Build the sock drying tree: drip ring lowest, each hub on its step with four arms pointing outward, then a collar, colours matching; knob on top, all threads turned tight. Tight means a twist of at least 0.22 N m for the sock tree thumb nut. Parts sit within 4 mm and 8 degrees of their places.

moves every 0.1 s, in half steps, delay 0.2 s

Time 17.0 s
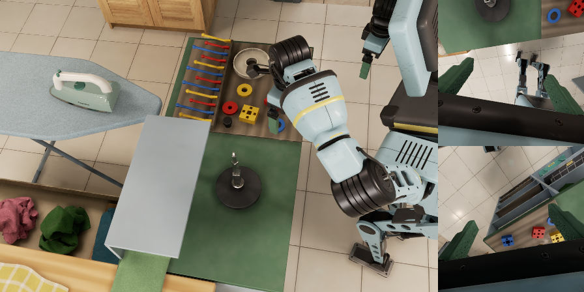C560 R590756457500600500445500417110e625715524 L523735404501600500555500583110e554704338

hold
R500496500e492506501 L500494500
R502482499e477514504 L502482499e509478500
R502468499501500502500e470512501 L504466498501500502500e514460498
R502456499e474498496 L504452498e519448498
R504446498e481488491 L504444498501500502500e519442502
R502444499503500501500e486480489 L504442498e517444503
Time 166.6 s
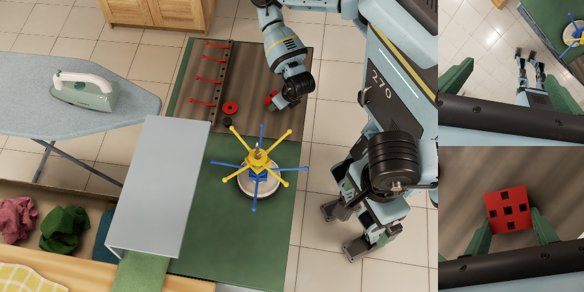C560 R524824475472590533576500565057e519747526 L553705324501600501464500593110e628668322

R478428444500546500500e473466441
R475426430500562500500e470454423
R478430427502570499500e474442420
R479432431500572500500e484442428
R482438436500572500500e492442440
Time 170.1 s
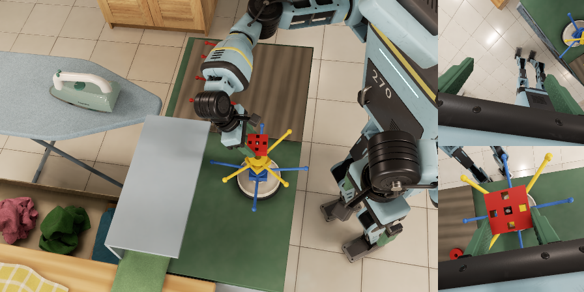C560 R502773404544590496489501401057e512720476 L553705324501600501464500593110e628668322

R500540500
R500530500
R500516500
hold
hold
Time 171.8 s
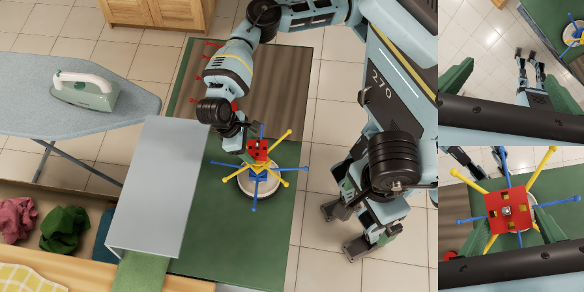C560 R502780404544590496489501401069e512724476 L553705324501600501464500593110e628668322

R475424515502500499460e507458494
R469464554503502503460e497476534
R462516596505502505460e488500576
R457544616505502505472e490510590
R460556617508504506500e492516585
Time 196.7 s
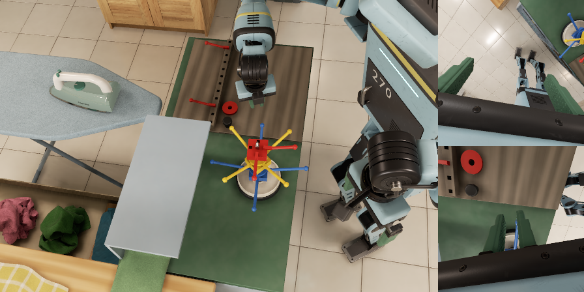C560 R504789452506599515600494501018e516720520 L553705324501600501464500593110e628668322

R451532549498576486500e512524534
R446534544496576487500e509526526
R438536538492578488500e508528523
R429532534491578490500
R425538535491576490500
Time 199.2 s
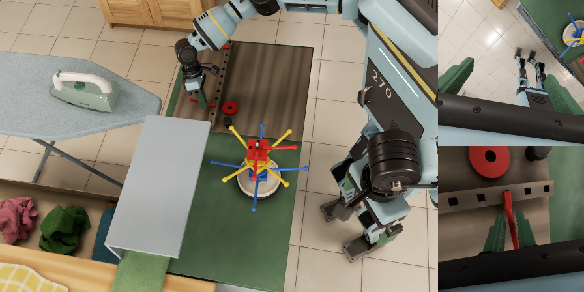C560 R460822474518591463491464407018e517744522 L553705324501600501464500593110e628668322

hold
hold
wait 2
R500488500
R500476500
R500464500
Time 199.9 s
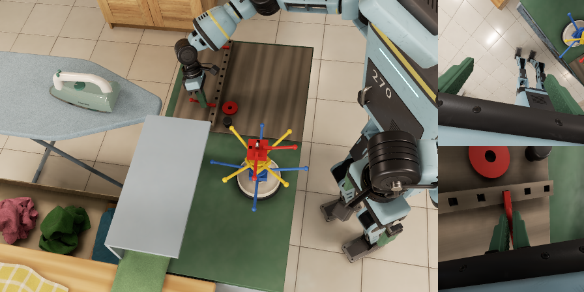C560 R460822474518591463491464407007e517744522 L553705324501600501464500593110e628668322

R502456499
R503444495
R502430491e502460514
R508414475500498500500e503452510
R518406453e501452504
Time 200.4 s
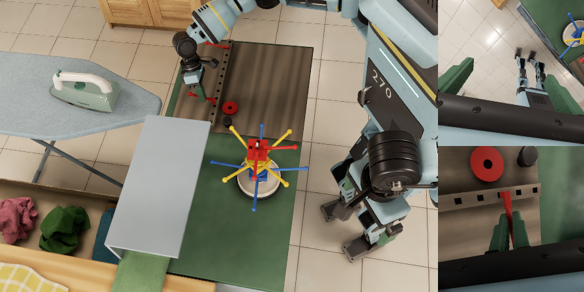C560 R460812474518591464491465407007e517739525 L553705324501600501464500593110e628668322

R526408429500498500500e498454494
R533422410500496500500e493462481
R538434398e490466472
R540442391501496502500e489468461
R542452389e487472452
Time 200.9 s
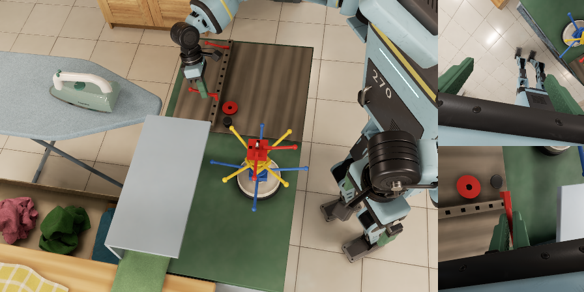C560 R467787457518592464494465407007e516725523 L553705324501600501464500593110e628668322

R543458386498496501500e485474444
R543460386498496501500e487476437
R542458389e490476432
R540460396499498502500e493474431
R537470407e494480433
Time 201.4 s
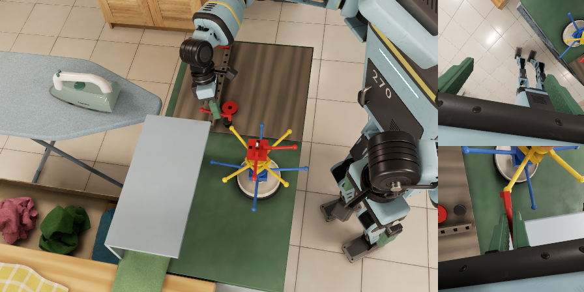C560 R479774426518592465497465406007e513717507 L553705324501600501464500593110e628667322

R533474423
R531484440500498500500
R528502465
R525516487
R514514498
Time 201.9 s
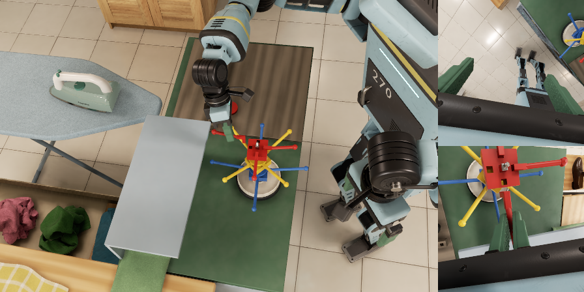C560 R488767406518592466499465406007e512714494 L553705324501600501464500593110e628668322

hold
R500500500
hold
hold
R501506502500502500500
R501512502500504500500
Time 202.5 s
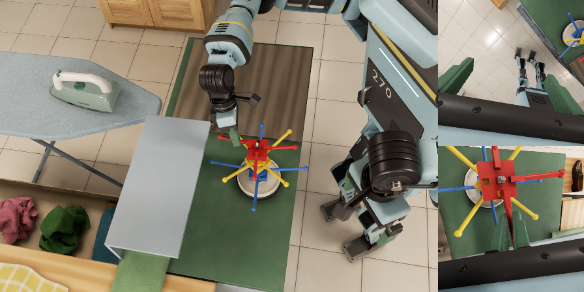C560 R491769404518592466499465406007e512714494 L553705324501600501464500593110e628668322

R501516502
R500516500
R500512500
hold
hold
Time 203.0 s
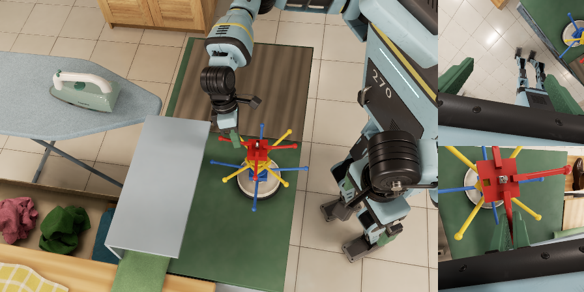C560 R491772404517592465497465406007e512716495 L553705324501600501464500593110e628668322

R500508500500498500500
R498518501
R498520499
R498514499
hold
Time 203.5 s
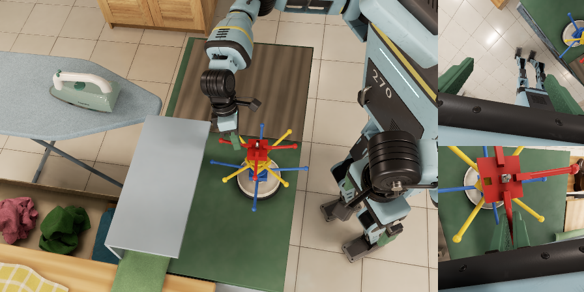C560 R491775404518592465498465406007e511717494 L553705324501600501464500593110e628668322

hold
hold
R500502500500500500515
hold
R500500500
hold
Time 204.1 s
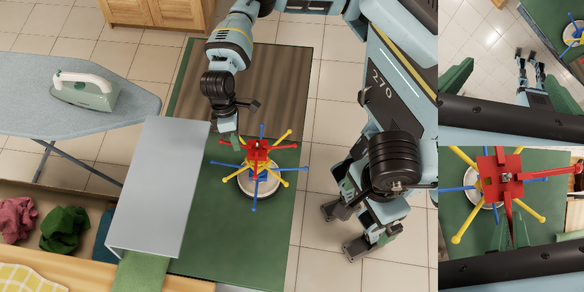C560 R491776404518592465498465406016e511718494 L553705324501600501464500593110e628668322

hold
hold
hold
hold
R496482507e504484505
R493466519
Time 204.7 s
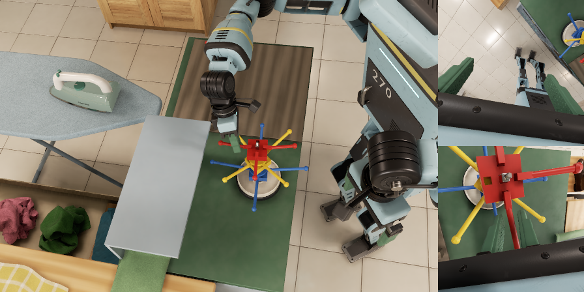C560 R491776404518592465498465406022e511718494 L553705324501600501464500593110e628668322

R489476544502502499500
R487502574506502500500
R483522598510502499500
R483532611514504498496e510502568
R482540617518506499500e514502567
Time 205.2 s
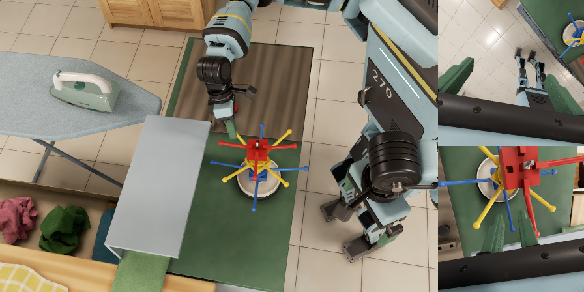C560 R488774419517593469497469405022e513716506 L553705324501600501464500593110e628668322

R483538619518508499500e515506560
R483538619520508497500e518508557
R483540619522506496500e518510551
R483542619522508498500e517510547
R483540619522508498500e519508545
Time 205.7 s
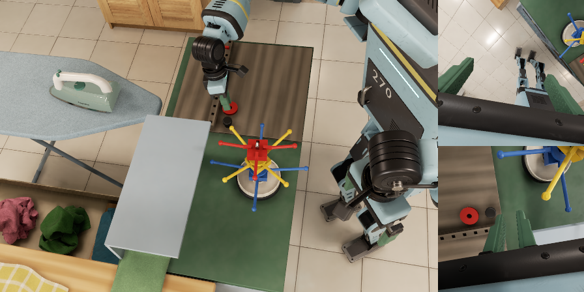C560 R483785452517597485490486401018e517718523 L553705324501600501464500593110e628668322

R484538621524508496500e516512537
R484536621524508496500e515512531
R483538619524508496500e514512527
R483540619523508494500e511514524
R483538619521508494500e510522522
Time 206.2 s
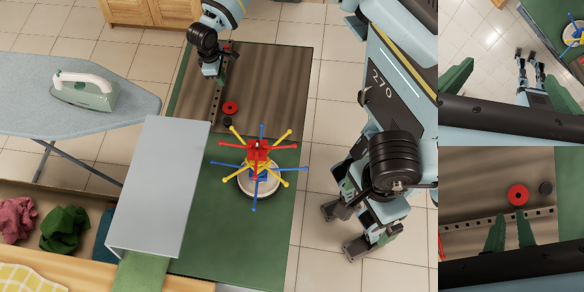C560 R478794482520598502483505402018e521720532 L553705324501600501464500593110e628667322

R483536619521508494500e510530522
R485534618519508495500
R487542618519508495500
R485534610517506495500
R486530601513504496500
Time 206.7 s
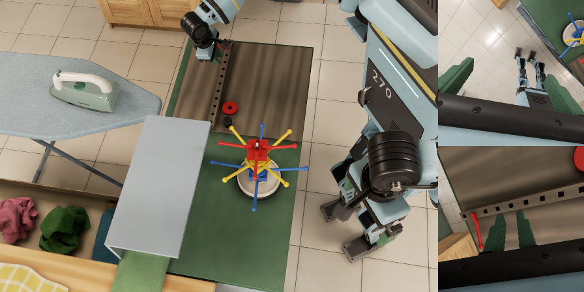C560 R474805514526595518476525406018e524727538 L553705324501600501464500593110e628668322

R489528586512504497500
R491526571510504497500
R497524549
R500522531
R502514516
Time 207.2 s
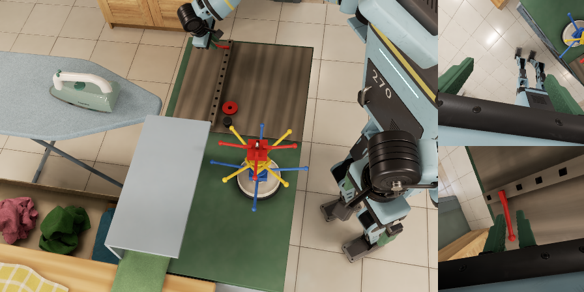C560 R470813538531591527473536410018e524733538 L553705324501600501464500593110e628668322

R501506504
hold
hold
hold
R505516505502500499500
R508532508
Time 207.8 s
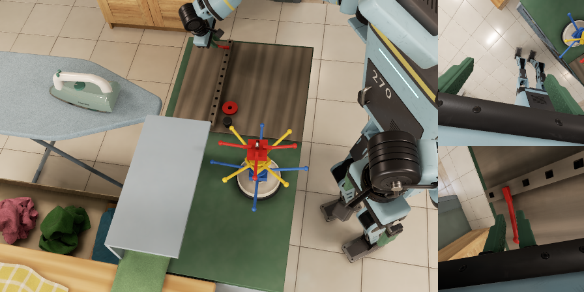C560 R471815541531591527473536410018e524735538 L553705324501600501464500593110e628668322

R511536509
R508528508
R505516505
R502504501
hold
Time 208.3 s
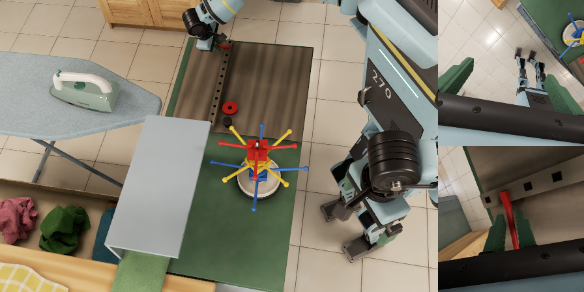C560 R473822543531591528473537411018e524738538 L553705324501600501464500593110e628668322

R500500500501500502482
hold
R500500500500500500500
hold
hold
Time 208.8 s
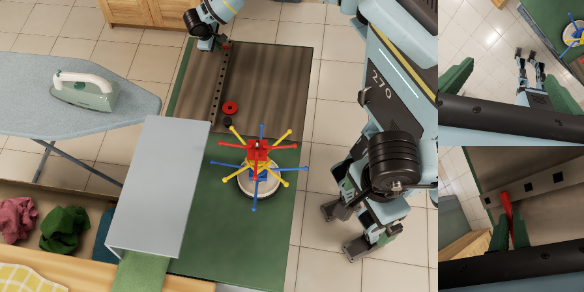C560 R473823543530591528473536411008e525738539 L553705324501600501464500593110e628668322

hold
R500488500
R500476500
R500464500
R501458498
R505456480500504500500
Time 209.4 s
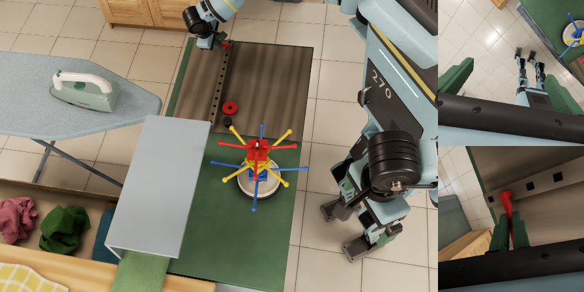C560 R473819543530591528473536411007e525737540 L553705324501600501464500593110e628668322

R512458459500508500500
R522460430500516500500
R528460405500526500500e496478495
R532458391500534500500e493478489
R535456385500538500500e490480486
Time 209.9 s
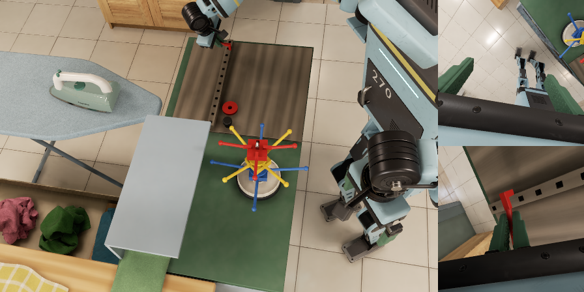C560 R476807532532591526465536414007e527732543 L553705324501600501464500593110e628668322

R536458382499542498500e489484482
R533456381499546498500e486484479
R533456381500548500500e488484480
R535458380500550500500e488484478
R533456379498552501500e487482477
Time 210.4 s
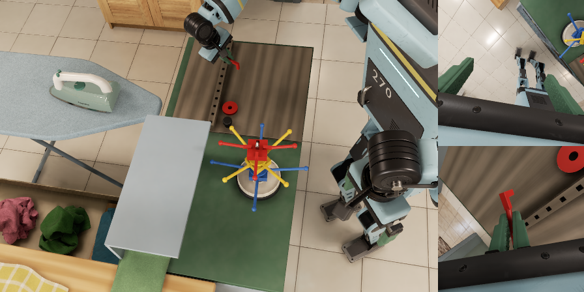C560 R486795500539591513435537434007e525726539 L553705324501600501464500593110e628667322

R533458379500552500500e486480473
R533458379500552500500e486480473
R531456379498550501500e485478469
R531456379498548501500e484476463
R531456379500548500500e484474457
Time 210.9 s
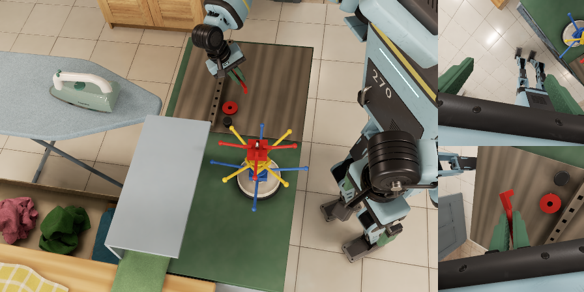C560 R496782465539592493410537476007e520720530 L553705324501600501464500593110e628668322

R530456382500544500500e484472450
R528456384500540500500e485470446
R526462393499534498500e486472444
R525466404498528499500e494456440
R519474418498520501500e505434436
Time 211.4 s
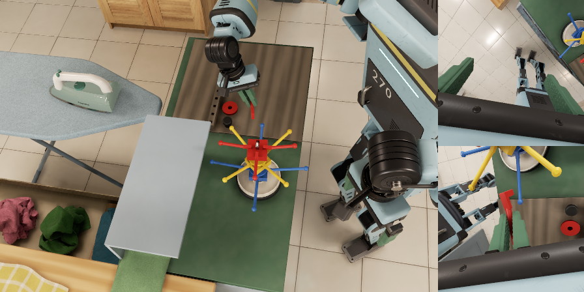C560 R505771434534592480408537512007e516712516 L553705324501600501464500593110e628668322

R513486434500512500500e510434437
R506504455500506500500e504466453
R498516471
R496512487
hold
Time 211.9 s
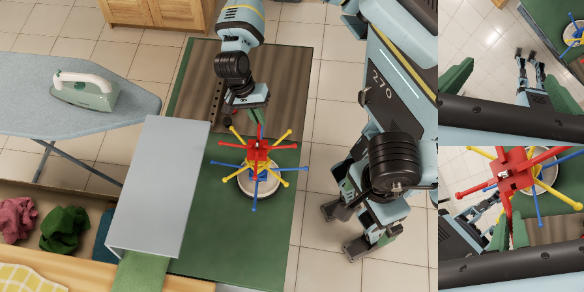C560 R508769417531592476410537522007e517701502 L553705324501600501464500593110e628668322

hold
hold
R498504501499498502500
R498510501499496504500
R498514501
